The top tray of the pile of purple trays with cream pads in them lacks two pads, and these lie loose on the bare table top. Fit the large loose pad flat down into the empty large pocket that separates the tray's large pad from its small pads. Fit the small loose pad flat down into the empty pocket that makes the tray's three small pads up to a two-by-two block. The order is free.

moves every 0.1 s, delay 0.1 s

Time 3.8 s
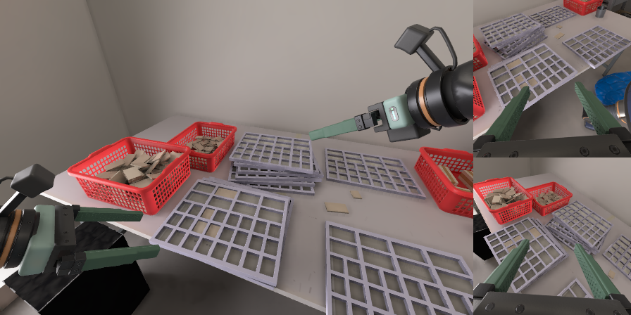C532 R546541339464557574588495547080e617558289 L462573304564559550562499422080e378571230

hold
R504504504
R510510509499499500500
R517518516497498499500
R523524522496498498500e489537504
R527528526495497498500e494532495
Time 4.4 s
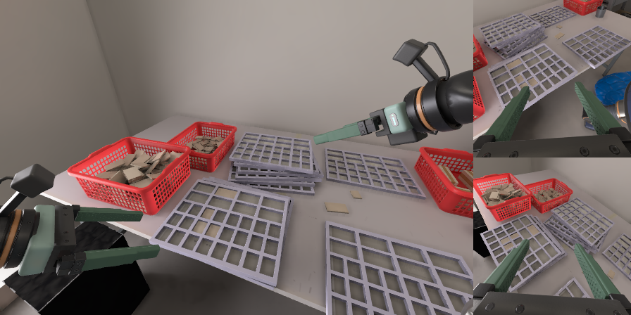C532 R552547344463559572587495549080e613569293 L462573304564559550562499422080e378571230

R530531527494497497500e500524488
R532533529494496497500e499519489
R532532529495496497500
R532532530495496497500
R532532529494497497500
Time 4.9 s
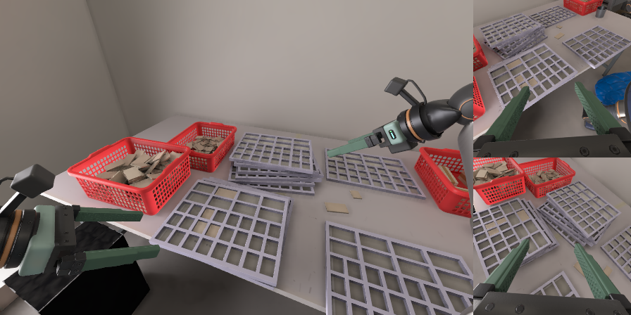C532 R568564360461568562583497556080e611582289 L462573304564559550562499422080e378571230

R532532529494497497500
R531531530495496496500
R532532530495496496500
R532532530495496496500
R529529529495497497500e499483512
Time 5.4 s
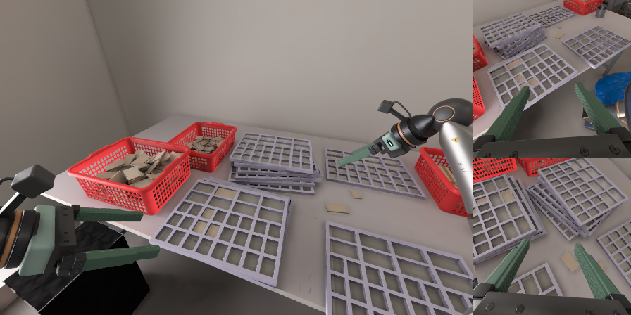C532 R588584378461578549578499563080e613578289 L462573304564559550562499422080e378571230

R528526527496497497500e494485518
R526525526497497497500e490486522
R525524524497498497500e486487523
R522521521498498497500
R515515516499499498500
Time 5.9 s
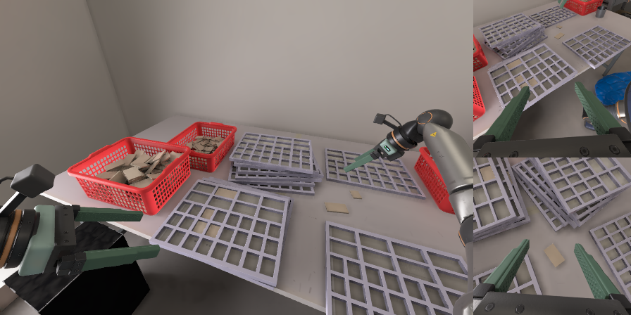C532 R602598391462583541574501567080e606571301 L462573304564559550562499422080e378571230

R509509511
R504503505
R501500502
hold
hold
R500500500 L500501500
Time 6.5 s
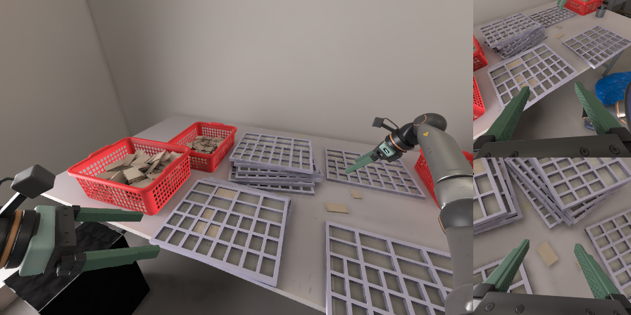C532 R605601394463583541574500567080e603569305 L462573304564559550562499422080e378571230

R500504500e500505501 L500505500e500506500
R500511500e500512501 L500512500e500512501
R500518500e500518501 L500518500e500518501
R500523500e500521500 L500522500e500522499
R500524500e500521499 L500524500e500521498
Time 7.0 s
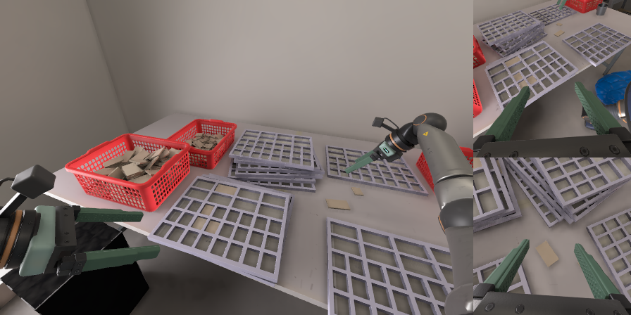C532 R605601394463583541574500567080e603568305 L461573304564559550562499422080e378570230

R500521500e500519499 L500521500e500519499
R500518500e500517500 L500518500e500518500
R500517500e500517500 L500517500e500517500
R500516500e500516500 L500516500e500516500
R500515500e500515501 L500515500e500515501
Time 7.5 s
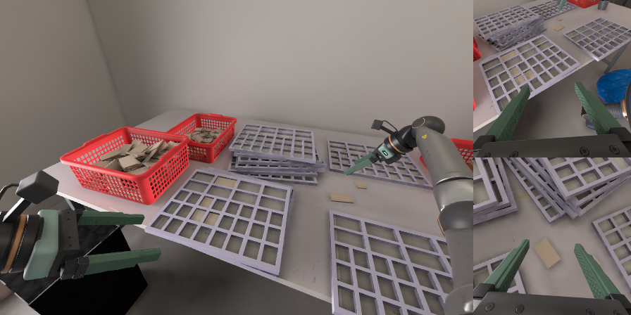C532 R605603394463583541574500567080e603569304 L462575304564559550562499422080e378571230

R500515500e500515501 L500515500e500515501
R500516500e500516500 L500516500e500516501
R500516500e500516500 L500517500e500517500
R500516500e500516500 L500516500e500516500
R500516500e500516500 L500516500e500516500
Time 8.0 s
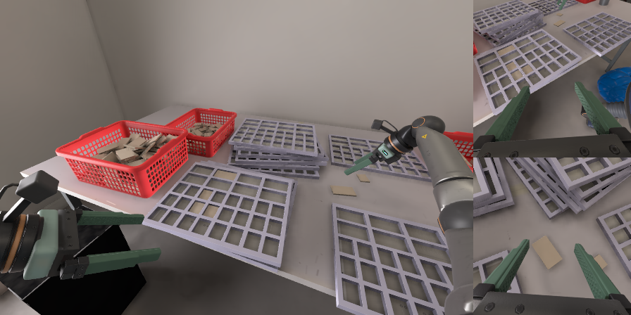C532 R605603394463583541574500567080e603569305 L462575304564559550562499422080e378571230

R500515500e500516500 L500515500e500515500
R500515500e500516500 L500515500e500515500
R500515500e500515501 L500515500e500515501
R500511500e500513502 L500511500e500514502
Re500507501 Le499507502
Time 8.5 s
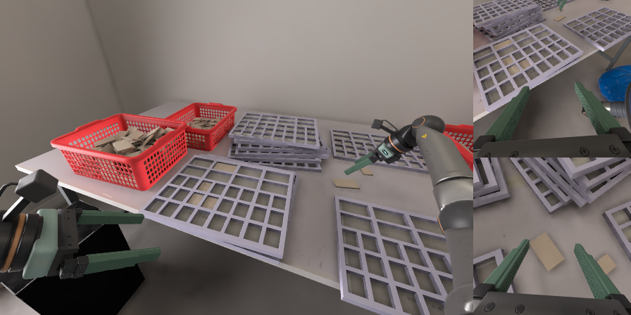C532 R605602394463583541574500567080e603569305 L462574304564559550562499422080e378571230

hold
hold
hold
hold
R499506498500499500500
R499513497
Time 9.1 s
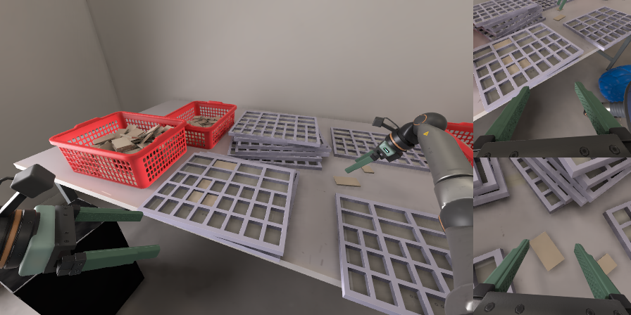C532 R605601394463583541574500567080e603569305 L462573304564559550562499422080e378571230

R500519497500498500500
R500523497
R499523498500499500500
R500520499500499500500
R500515500
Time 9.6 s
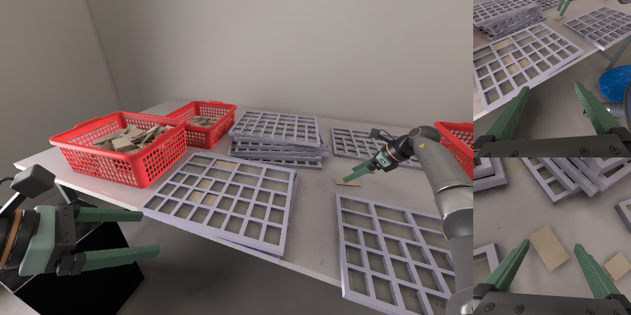C532 R605611392462584540572500569080e604573302 L462573304564559550562499422080e378571230

R500510500
R500505500
hold
hold
hold
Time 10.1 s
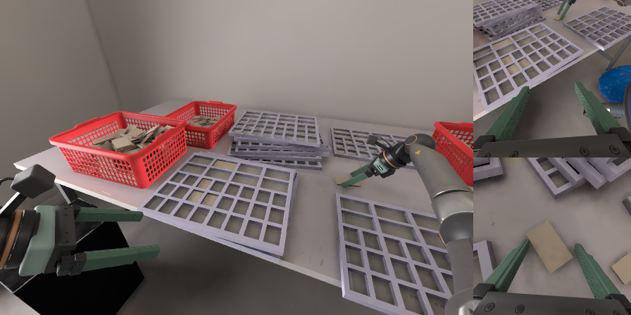C532 R605615392462583540572500569080e604575302 L462573304564559550562499422080e378571230

R500500500500500500465
hold
hold
hold
hold
hold
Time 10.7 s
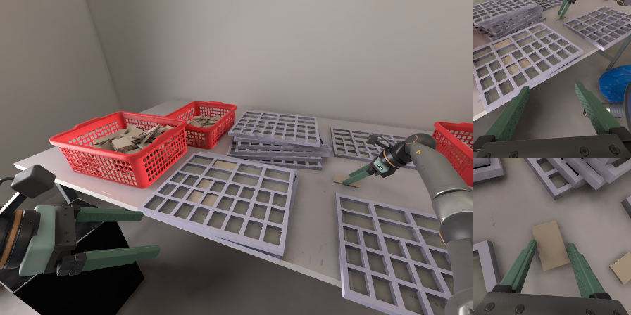C532 R605615393462583540572500569050e604575302 L462573304564559550562499422080e378571231

R500502500499500500494
hold
hold
hold
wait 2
R499492500
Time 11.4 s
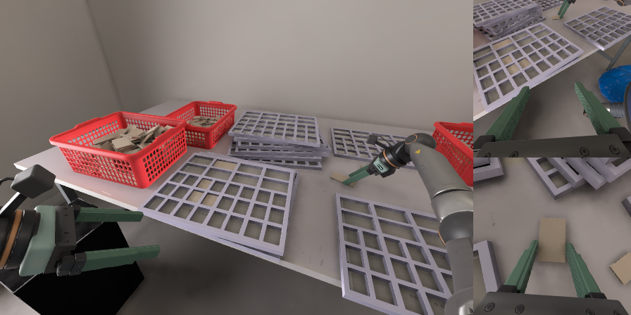C532 R605615393462584539572500569048e604575302 L462573304564559550562499422080e378571230

R497480500500499499500
R492467499500497499500
R486459499499496499500
R476458499498495499500
R467461498498494499500
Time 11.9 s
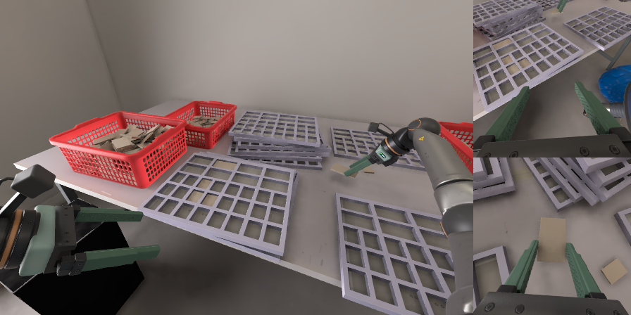C532 R600600392462585537569500572048e603569305 L462573304564559550562499422080e378571230

R459466497499494499500
R454473496499494499500e487502511
R450480497499493499500e484503513
R449484497498494498500e483501512
R448488496498494498500e481501513
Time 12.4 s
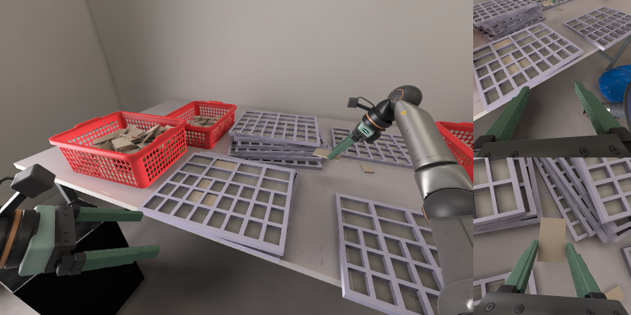C532 R576584390460587530560500580048e596568311 L462573304564559550562499422080e378570230

R447492496499494499500
R447495497499494499500e483499511
R448496497499494499500e482497511
R447497496499494499500
R445499496499494498500
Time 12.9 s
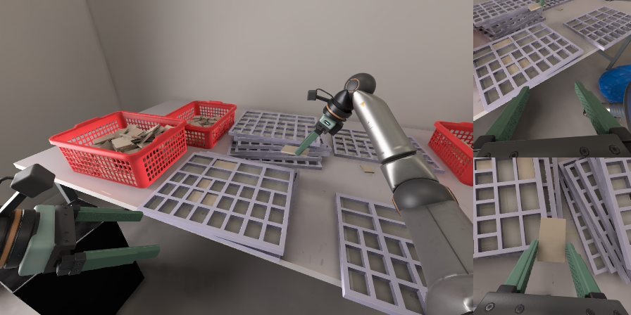C532 R549581389460588524552500586048e587567317 L462573304564559550562499422080e378570231

R447500497499494498500
R448500496499494498500
R447501496499494498500
R446502496500494499500
R447504497500495499500
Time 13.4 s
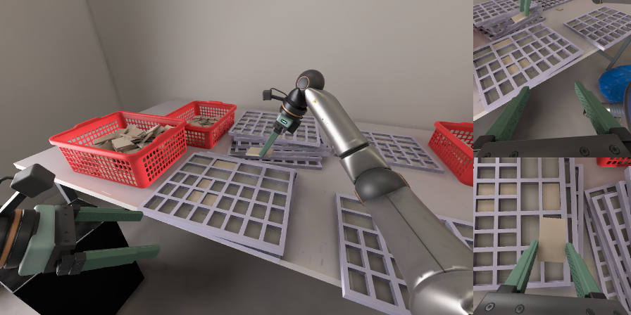C532 R519581386461591517541500591048e571566324 L462573304564559550562499422080e378570230

R447506496499495498500
R453508497499495498500
R462510498500497499500e472501500
R475512498
R485513499500499500500
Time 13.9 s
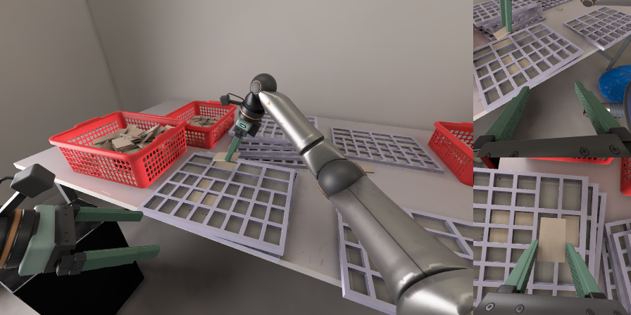C532 R492585384463592513533500594048e551564326 L462573304564559550562499422080e378570231

R494507500
R499502500
hold
hold
R499505499501501500500
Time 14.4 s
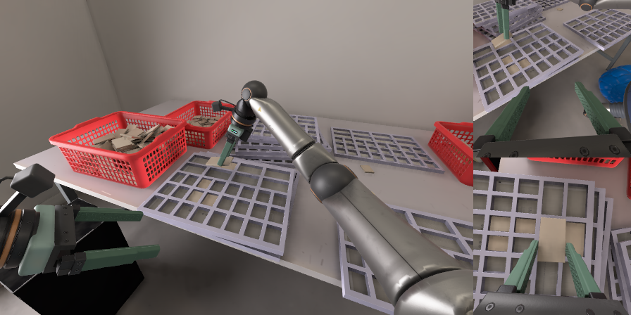C532 R489588384463592513532500595048e550565326 L462573304564559550562499422080e378570230

R498510498501501501500
R498512498
R498511498
R498512499501501500500
R499512500
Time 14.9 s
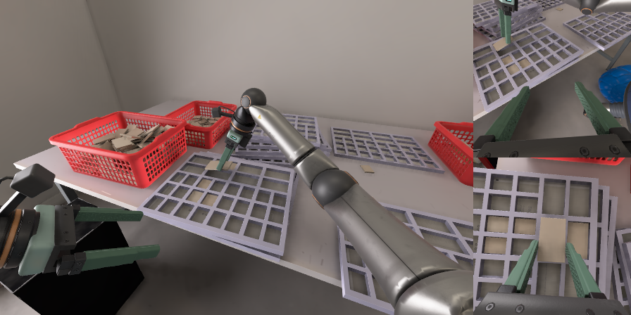C532 R488593383462591514533499594048e552570325 L462573304564559550562499422080e378570230

R500510500
R500506500
hold
hold
hold
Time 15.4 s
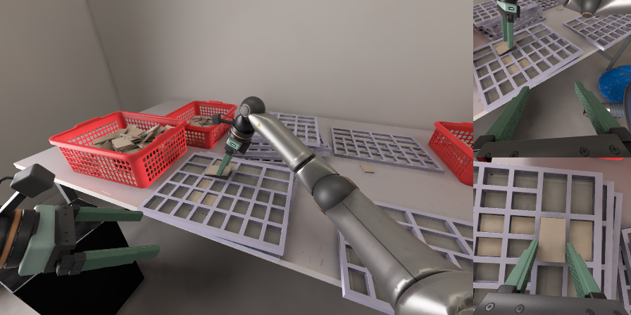C532 R488597383462591515534499594048e552572325 L462573304564559550562499422080e378570230

R499502500
R498504500
R498507500
R499508500
R500507501
R500504501
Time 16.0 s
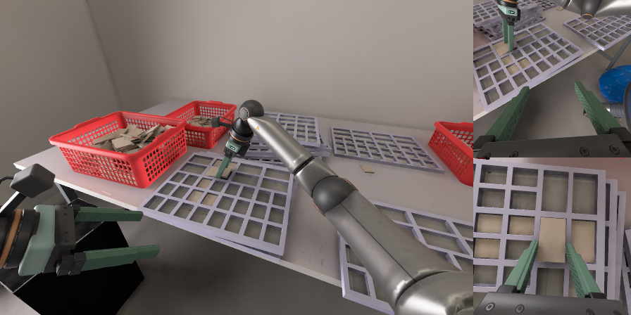C532 R487600383462591515534499594048e552573324 L462573304564559550562499422080e378570230

R500502500
hold
hold
R500500500500500500513
hold
